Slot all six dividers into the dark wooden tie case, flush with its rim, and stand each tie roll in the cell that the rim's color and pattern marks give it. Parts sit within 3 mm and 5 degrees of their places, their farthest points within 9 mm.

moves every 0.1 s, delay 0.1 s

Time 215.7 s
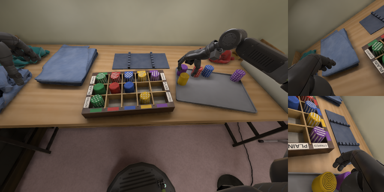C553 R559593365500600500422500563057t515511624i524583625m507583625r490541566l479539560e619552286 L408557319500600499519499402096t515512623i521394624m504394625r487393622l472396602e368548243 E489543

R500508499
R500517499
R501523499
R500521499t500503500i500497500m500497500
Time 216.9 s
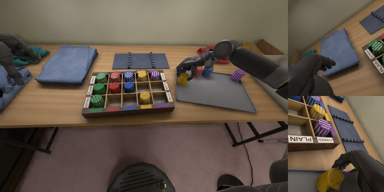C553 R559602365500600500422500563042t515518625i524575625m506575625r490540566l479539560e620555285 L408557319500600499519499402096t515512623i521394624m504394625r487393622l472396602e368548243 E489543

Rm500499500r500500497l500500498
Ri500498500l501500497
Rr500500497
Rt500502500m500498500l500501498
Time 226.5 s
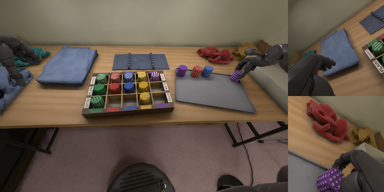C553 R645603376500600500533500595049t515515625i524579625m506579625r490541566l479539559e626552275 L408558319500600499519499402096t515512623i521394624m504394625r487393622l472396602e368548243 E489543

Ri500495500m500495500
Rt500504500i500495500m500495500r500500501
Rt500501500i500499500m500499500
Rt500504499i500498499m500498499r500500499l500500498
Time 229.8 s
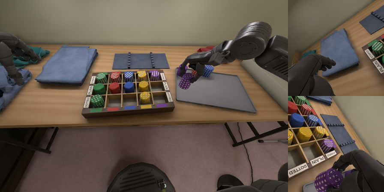C553 R545581338501600500436500577033t515522625i524569626m506570626r490540565l478539559e624547279 L408557319500600499519499402096t515512623i521394624m504394625r487393622l472396602e368548243 E489543

R442504478500485501500e476494533
R451507481500488501500
R463509485500493501500
R479508490500497500500
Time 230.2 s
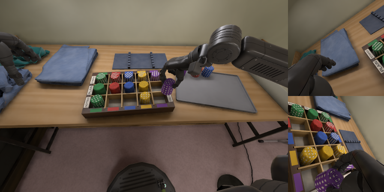C553 R525583330501600500423500564033t515522625i524569626m506570626r490540565l478539559e616545289 L409558319500600499519499402096t515512623i521394624m504394625r487393622l472396602e368548243 E489543

R491505495500499500500
hold
hold
hold
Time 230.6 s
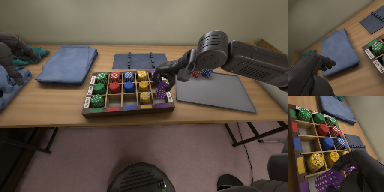C553 R521585328501600500422501563033t515522625i524569626m506570626r490540565l478539559e615546291 L409557319500600499519499402096t515512623i521394624m504394625r487393622l472396602e368548243 E489543

hold
hold
R502499500
hold
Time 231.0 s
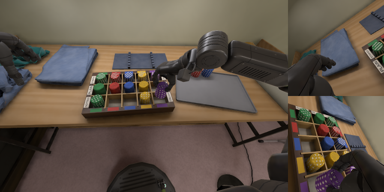C553 R521585329501600500422500563033t515522625i524569626m506570626r490540565l478539559e615546291 L408557319500600499519499402096t515512623i521394624m504394625r487393622l472396602e368548243 E489543

hold
R500499499
hold
hold
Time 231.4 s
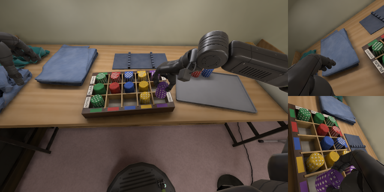C553 R521585329501600500422500563033t515522625i524569626m506570626r490540565l478539559e615546291 L408557319500600499519499402096t515512623i521394624m504394625r487393622l472396602e368548243 E489543

R501509499
R502519500
R502531500
R501536500
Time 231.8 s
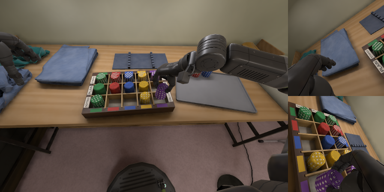C553 R522589329501600500422500563033t515522625i524569626m506570626r490540565l478539559e616548290 L409557319500600499519499402096t515512623i521394624m504394625r487393622l472396602e368548243 E489543

R500532499
R500523499
R501511499t500499500i500502500m500502500
Rt500493500i500509500m500508500r500500501
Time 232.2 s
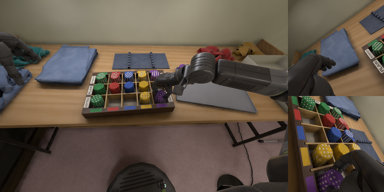C553 R522601329501600500422500563033t515522625i524569626m506570626r490540565l478539559e616552290 L409557319500600499519499402096t515512623i521394624m504394625r487393622l472396602e368548243 E489543

R501500499t500489500i500513500m500512500l501500501
R500500499m500511500
Rm500506499
hold
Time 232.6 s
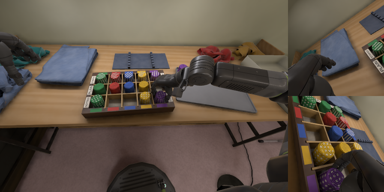C553 R522601329501600500422500563053t515512625i524580626m507580626r490540566l479539559e616553290 L408557319500600500519499402096t515512623i521394624m504394625r487393622l472396602e368548243 E489543

Ri500504500m500503500
Ri500504499m500503500
R500494500i500504499
R500486500i500504499
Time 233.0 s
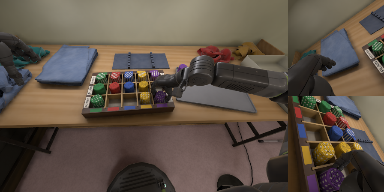C553 R522601329500600500422500563056t515511625i524581626m507582625r490540566l479539560e616553290 L408557319500600499519499402096t515512623i521394624m504394625r487393622l472396602e368548243 E489543

R503474502i500503500
R509464505500501500500i500500501m500500501
R522466513500504500500i500498501m500499501e509486489
R535478523500506500500m500499500
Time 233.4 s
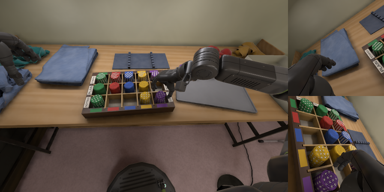C553 R523594330501600500422500563059t515511625i524585625m507584625r490540566l479539560e616550290 L409558319500600499519499402096t515512623i521394624m504394625r487393622l472396602e368548243 E489543

R546492530500508500500
R550498533500508500500
R550499533500508500500
R549499532500508500500
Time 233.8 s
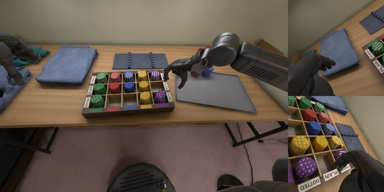C553 R540588342500600500429500571058t515511625i524583626m507583625r490540566l479539560e623549281 L408557319500600499519499402096t515512623i521394624m504394625r487393622l472396602e368548243 E489543

R549499532501508500500
R549499532501508500500
R550499532500509500500
R550499533500509499500e501498498
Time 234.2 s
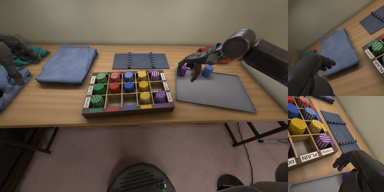C553 R556588353500600500436500577058t515511625i524583626m507583625r490540566l479539560e625550278 L408557319500600499519499402096t515512623i521394624m504394625r487393622l472396602e368548243 E489543

R549498532500508499500e500497500
R549498533501508499500e498497503
R549499532501508500500
R549498532501508500500
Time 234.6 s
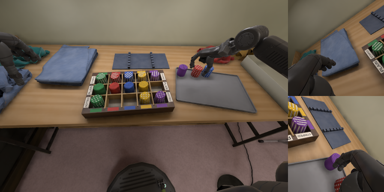C553 R578588367500600500446500584058t515511625i524583626m507583625r490540566l479539560e624549278 L408558319500600499519499402096t515512623i521394624m504394625r487393622l472396602e368547243 E489543

R548501531500508500500
R546505530500507499500
R539510526500505499500
R528511519501503499500
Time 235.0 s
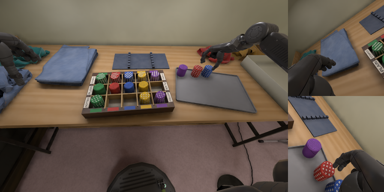C553 R594589378500600499454500589058t515511625i524583626m507583625r490540566l479539560e622550282 L408558319500600500519500402096t515512623i521394624m504394625r487393622l472396602e368548243 E489543

R516509510
R507504504
hold
hold
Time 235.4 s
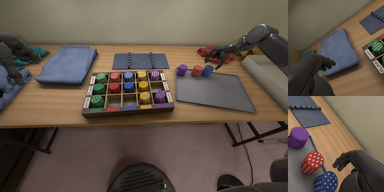C553 R602593383500600500456500590058t515511625i524583626m507583625r490540566l479539560e619551285 L408558319500600499519499402096t515512623i521394624m504394625r487393622l472396602e368548243 E489543

hold
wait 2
R499498498
hold
hold
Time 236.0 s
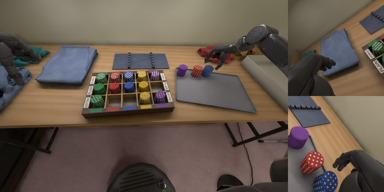C553 R602593383501600500456500590058t515511625i524583626m507583625r490540566l479539560e619551286 L408558319500600499519499402096t515512623i521394624m504394625r487393622l472396602e368548243 E489543

R499498499
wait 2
R500503501
R500508503
R500514503
R500517501
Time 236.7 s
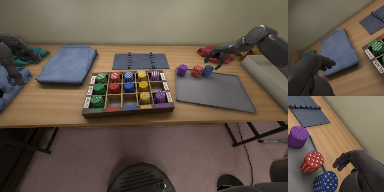C553 R602595384501600500456500590058t515511625i524583626m507583625r490540566l479539560e619552286 L408558319500600499519499402096t515512623i521394624m504394625r487393622l472396602e368548243 E489543

R500516500
R500514499t500502500i500498500m500497500
R499508499t500508500i500492500m500492500
R499504499t500501500i500500499m500499500
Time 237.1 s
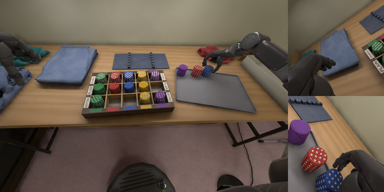C553 R602601384501600500456500590056t515511625i524582626m507582625r490540566l479539560e618554286 L408558319500600499519499402096t515512623i521394624m504394625r487393622l472396602e368548243 E489543

Rt500504500i500499500m500499500r500500499l500500499
Rt500502500i500496500m500496500r500500501l499500500
Rt500504500i500495500m500495500l500500501
Rt500504500i500495500m500495500r500500501l500500501
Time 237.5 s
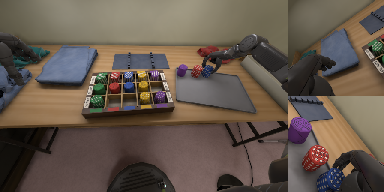C553 R602602384501600500456500590046t516516625i524577626m507577625r490540566l478539559e619554286 L408558319500600499519499402096t515512623i521394624m504394625r487393622l472396602e368548243 E489543

Rt500505500i500496500m500496500
Rt500503500i500498500m500498500r500500499l500500499
Rt500504499i500497499m500498499r500500497l500500498
Rt500504499i500497499m500497499l501500497
Rr500500497
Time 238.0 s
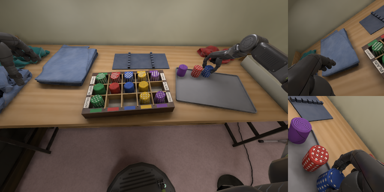C553 R602602384501600500456500590039t516520625i524573625m507573625r490540565l478539559e618554286 L408558319500600499519499402096t515512623i521394624m504394625r487393622l472396602e368548243 E489543

Ri500498500l500501498
R500493499r500501498e500495500
R500484499l500501499e500492501
R499469499t500503500e499488502
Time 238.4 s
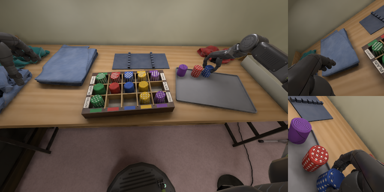C553 R602601384501600500456500590036t515521624i524572625m507572625r490541562l478540556e618554286 L408557319500600499519499402096t515512623i521394624m504394625r487393622l472396602e368547243 E489543

R498454498
R490448494500499500500
R476455487500498500500i500498500m500498500
R460470479500496500500
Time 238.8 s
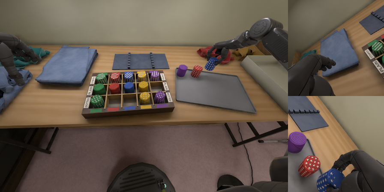C553 R600586384501600500455500589035t515522624i524571625m507572625r490541562l479540556e618549287 L408558319500600500519499402096t515512623i521394624m504394625r487393622l472396602e368548243 E489543

R450485474500494500500t500501500m500499500
R446495471500494500500r500500501l500500501
R443499470499493500500e504498494
R443499470499494501500r500499502e502497497
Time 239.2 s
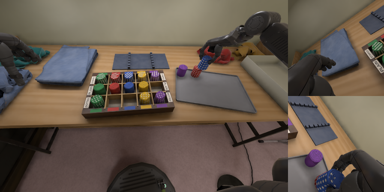C553 R579581373501600501448500586034t515521625i524570625m507571625r490541562l479540557e621548283 L408558319500600499519499402096t515512623i521394624m504394625r487393622l472396602e368548243 E489543

R443499471500494501500l500499501e500497500
R443499471500494501500e497499504
R443498471500493500500e495498507
R444498471499493500500e492497511
